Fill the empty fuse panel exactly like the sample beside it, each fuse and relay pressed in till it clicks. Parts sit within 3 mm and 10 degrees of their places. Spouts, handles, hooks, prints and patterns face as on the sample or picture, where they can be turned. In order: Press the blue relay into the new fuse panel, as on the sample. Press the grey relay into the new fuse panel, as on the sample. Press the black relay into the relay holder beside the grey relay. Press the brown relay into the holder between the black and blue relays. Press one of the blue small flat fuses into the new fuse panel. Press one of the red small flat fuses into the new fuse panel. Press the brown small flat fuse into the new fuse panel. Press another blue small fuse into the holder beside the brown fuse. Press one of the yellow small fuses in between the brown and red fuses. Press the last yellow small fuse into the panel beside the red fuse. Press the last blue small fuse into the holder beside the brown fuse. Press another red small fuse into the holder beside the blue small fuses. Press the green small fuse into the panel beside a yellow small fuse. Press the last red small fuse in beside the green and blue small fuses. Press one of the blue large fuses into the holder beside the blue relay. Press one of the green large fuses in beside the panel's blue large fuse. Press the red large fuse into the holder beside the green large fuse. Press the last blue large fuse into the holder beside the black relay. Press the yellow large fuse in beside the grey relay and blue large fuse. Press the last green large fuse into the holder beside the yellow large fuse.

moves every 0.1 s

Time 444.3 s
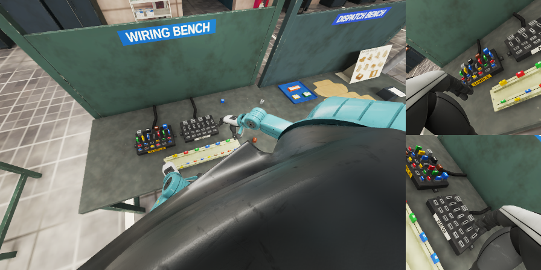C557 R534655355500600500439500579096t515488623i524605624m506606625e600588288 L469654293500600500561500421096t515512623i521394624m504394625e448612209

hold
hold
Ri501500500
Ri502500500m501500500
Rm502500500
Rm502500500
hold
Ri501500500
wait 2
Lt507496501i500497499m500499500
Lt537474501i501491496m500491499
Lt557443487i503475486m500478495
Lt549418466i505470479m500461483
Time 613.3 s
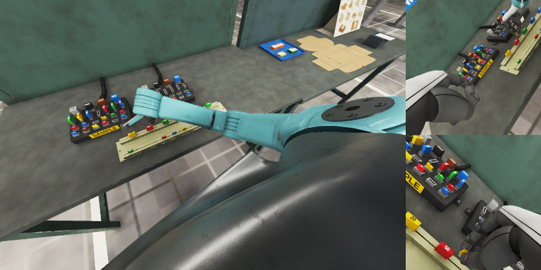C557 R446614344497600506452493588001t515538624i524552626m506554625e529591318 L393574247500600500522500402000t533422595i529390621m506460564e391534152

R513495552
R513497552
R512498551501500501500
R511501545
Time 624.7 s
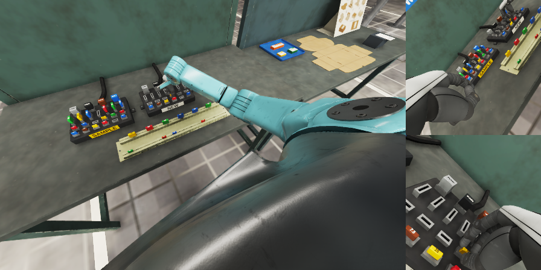C557 R460617388498600507454493589005t515537623i529556625m506557625e536582328 L393574247500600500522500402000t533422595i529390621m506460564e391534152

R504481483t500494500i499506499m500506500e511499502
R506486468t500497501i498506501m500504501e517505498
R508495456t500499501i496503501
R509502450499499500500
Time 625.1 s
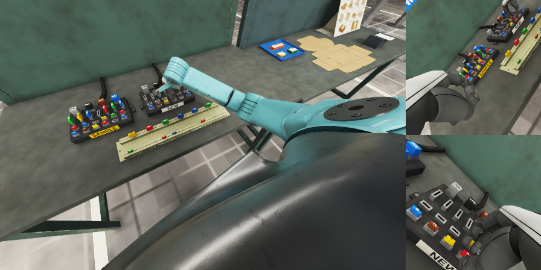C557 R463612373498600508454492588015t515532624i525562625m507562625e542584328 L393574247500600500522500402000t533422595i529390621m506460564e391534152

R509506448
R510508447
R510511447499499501500
R509512448
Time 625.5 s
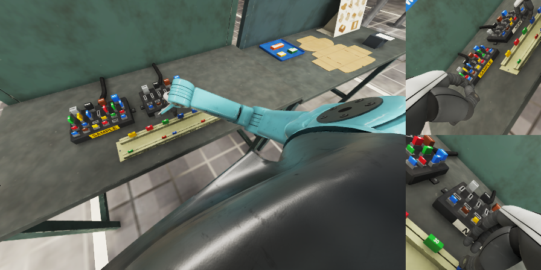C557 R467616351496600507453492588015t515532625i524562625m506562625e550592321 L393574247500600500522500402000t533422595i529390621m506460564e391534152

R509511452e510513486
R507510459e507510488
R506508470
R504506480
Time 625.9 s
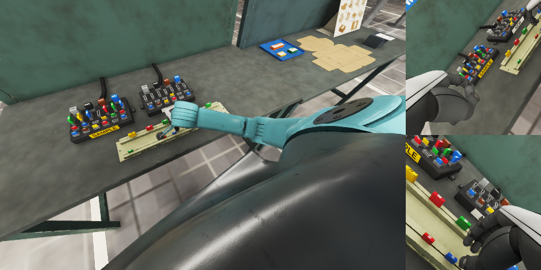C557 R471620335497600507453492588015t515532625i524562625m506562625e553597315 L393574247500600500522500402000t533422595i529390621m506460564e391534152

R501504490
R500501497499499500500
hold
hold
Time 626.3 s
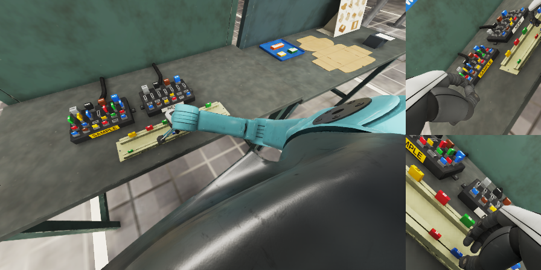C557 R471620334496600506452493587015t515532625i524562625m506562625e554597314 L393574247500600500522500402000t533422595i529390621m506460564e391534152

R497503499500501500500
R494505499
R495508499
R497509499t500504500i499498500m500497500
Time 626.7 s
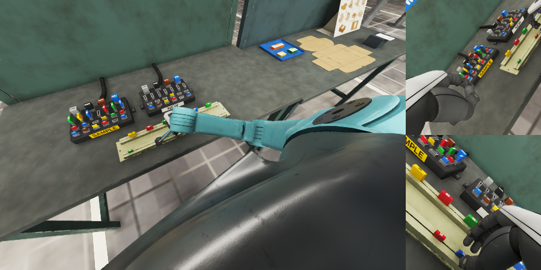C557 R469623333497600506453493588015t515533625i524562625m506562625e553598313 L393574247500600500522500402000t533422595i529390621m506460564e391534152

R499508499t500506500i499495500m500495500
R500505500t500506500m500495500
R500502500t500506500i500495500m500495500
Rt500501500i500495500m500495500
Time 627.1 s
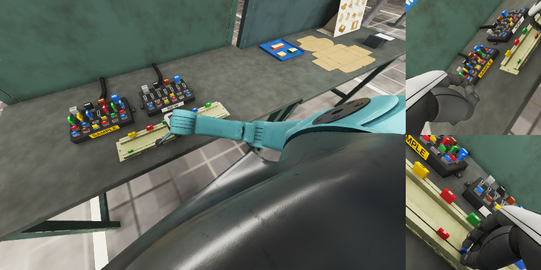C557 R469624333496600506453493588005t515537625i524557625m507557626e553599313 L393574247500600500522500402000t533422595i529390621m506460564e391534152

Ri500495500m500494500
Rt501506498i500499499m500498499
Rt501513496i499499499m500498498
R500500500t501515496i499498499m499498498
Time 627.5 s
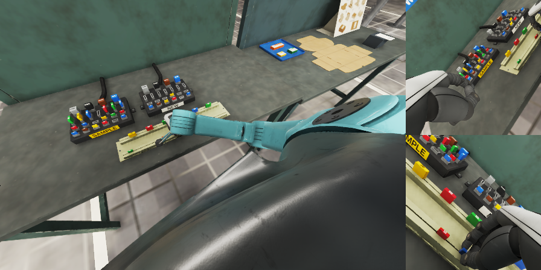C557 R469624333497600506453493588002t515538625i524555625m507555625e553599313 L393574247500600500522500402000t533422595i529390621m506460564e391534152

R499493502t501515496m499496498
R496485506i499495498m499495497
R489480518t502513495i499493497m500493496
R482480530t502514495m500492496
